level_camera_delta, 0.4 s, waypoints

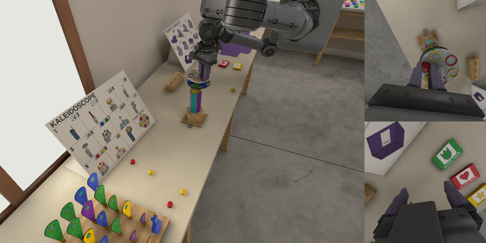R 177 685 1402, -11 98 15, 84 1 55, 94. L 96 524 888, -1 100 1, -60 -1 80, 20. Base. Camera 778, 0 67 74, 100 1 0

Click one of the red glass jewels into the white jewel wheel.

R501500500 L502504499499500499480 B500500500
